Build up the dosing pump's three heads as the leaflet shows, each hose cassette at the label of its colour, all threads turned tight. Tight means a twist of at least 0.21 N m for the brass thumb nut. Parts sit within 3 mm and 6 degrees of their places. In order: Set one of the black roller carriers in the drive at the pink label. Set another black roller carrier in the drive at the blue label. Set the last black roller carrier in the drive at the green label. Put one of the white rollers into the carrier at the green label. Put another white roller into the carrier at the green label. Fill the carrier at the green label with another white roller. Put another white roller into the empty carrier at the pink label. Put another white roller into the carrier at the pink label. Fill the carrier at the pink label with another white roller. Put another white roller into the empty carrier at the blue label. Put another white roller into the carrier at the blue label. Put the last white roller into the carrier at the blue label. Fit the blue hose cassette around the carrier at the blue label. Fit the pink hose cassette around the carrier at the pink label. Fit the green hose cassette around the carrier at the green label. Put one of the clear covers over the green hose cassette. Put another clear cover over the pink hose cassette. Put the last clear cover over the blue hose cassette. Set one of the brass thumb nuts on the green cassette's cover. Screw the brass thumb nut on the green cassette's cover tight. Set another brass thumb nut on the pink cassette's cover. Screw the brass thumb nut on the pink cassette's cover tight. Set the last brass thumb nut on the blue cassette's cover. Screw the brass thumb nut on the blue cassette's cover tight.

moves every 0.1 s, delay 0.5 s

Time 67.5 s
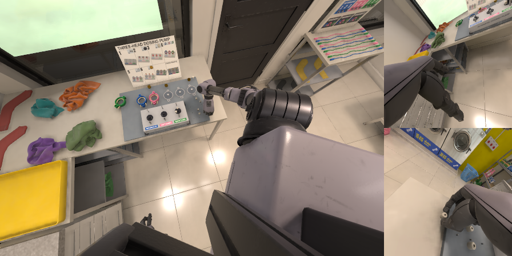C571 R532729358499600500509500400005t515532625i522561626m505544574r489540566l473538559e565634331 L457678189500600500577500437096t515512623i526395624m505394625r484394622l460398603e552638156

Rt501510497i499491497m500500497r500500497l500500497
Rt502509498m500500497r500500497
Rm500500497l500500498
Rm500500497r500500497l500500498
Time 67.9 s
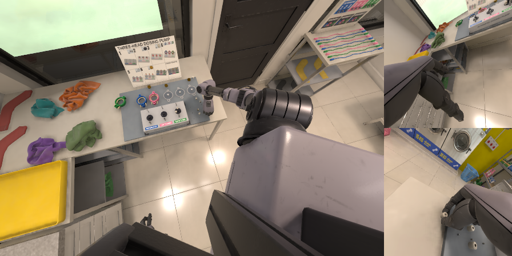C571 R532730358500600500509500400002t515534625i521557627m505544574r489540566l473538559e564634331 L457678189500600500577500437096t515512623i526395624m505394625r484394622l460398603e552638156

R499499500
R496492500m500500497r500501498l500501498
R491484499
R486484499500503500500
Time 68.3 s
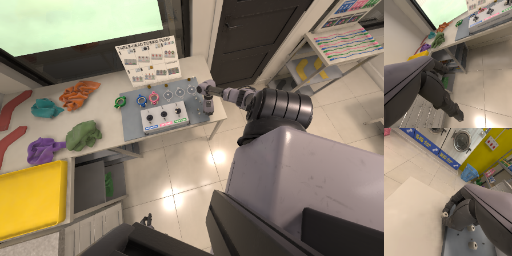C571 R532730358500600500509500400001t514535624i521557626m505544570r489540562l473538556e564634331 L457678189500600500577500437096t515512623i526395624m505394625r484394622l460398603e552638156

R481487498500508500500t503509498m500501499r500501499l500501499
R474488498500513501500
R469487498500517501500
R463486498499519500500
